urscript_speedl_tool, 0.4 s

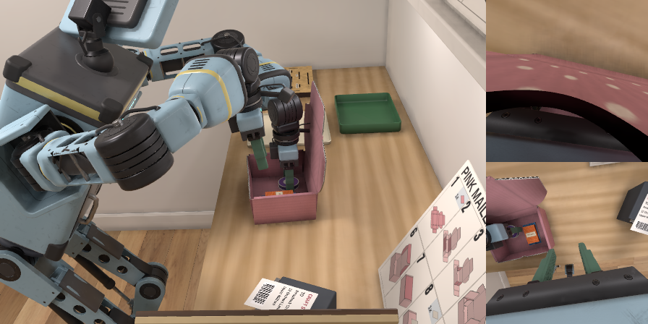R -6 540 996, 17 99 0, 1 -1 -100, 44. L 61 746 1233, 0 100 1, 2 1 -100, 65. Base. Camera 764, -4 48 88, 100 8 0

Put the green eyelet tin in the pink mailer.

speedl(in_tool([0.000, 0.000, 0.000, 0.00, 0.00, 0.00]), a=5) # right
rq_move(152) # right
speedl(in_tool([-0.003, -0.014, -0.187, -0.01, 0.00, -0.04]), a=5) # left
rq_move(103) # left
set_base([0.000, 0.000, 0.000])
